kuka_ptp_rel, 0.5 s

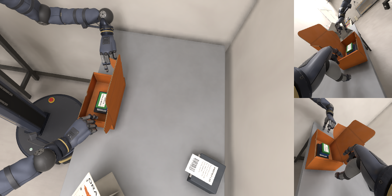R joints 39 56 -69 104 108 -17 -60, 489 -114 926, 26 38 -89, 36 81 46, 48, tips 15 4 124, 15 89 125, 6 44 74, -10 40 66, -21 39 60. L joints 7 24 3 90 82 -83 -81, 470 212 893, 16 -37 -92, -18 90 -40, 47, tips 15 -4 124, 15 -90 125, 6 -43 74, -10 -40 66, -21 -39 60. Torso joints 799. Base. Camera 739 -309 1732, -5 41 -91, 98 18 2

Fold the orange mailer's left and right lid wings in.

R: PTP_REL {A1 -28.93, A2 -9.02, A3 35.85, A4 -8.20, A5 23.24, A6 -5.46, A7 -34.20}
R: GRIP(48.0)
L: PTP_REL {A1 -10.72, A2 -6.76, A3 -4.86, A4 25.01, A5 -26.04, A6 12.02, A7 18.71}
L: GRIP(47.6)
SET_torso({t1 1.0})
